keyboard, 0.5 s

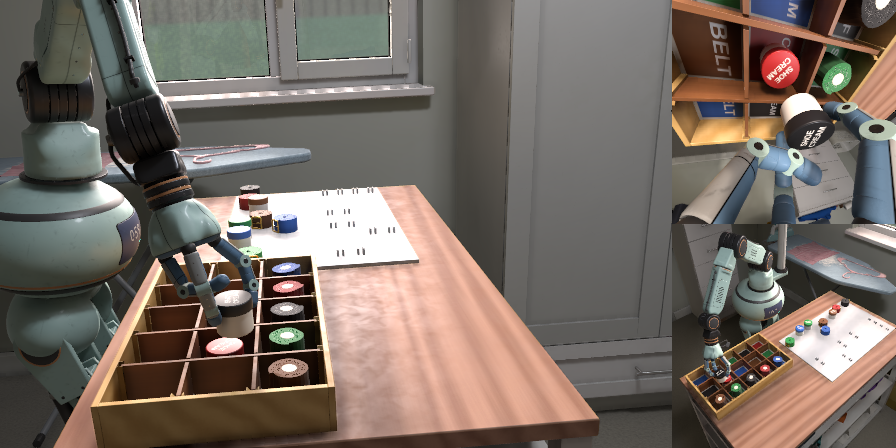R -172 355 762, 30 92 -24, 91 -35 -22, 45, tips 0 28 103, 49 28 146, -7 3 146. Base. Camera 475, -1 30 95, 100 4 0

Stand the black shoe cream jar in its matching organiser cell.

> a16 f15 s52 e6 x15
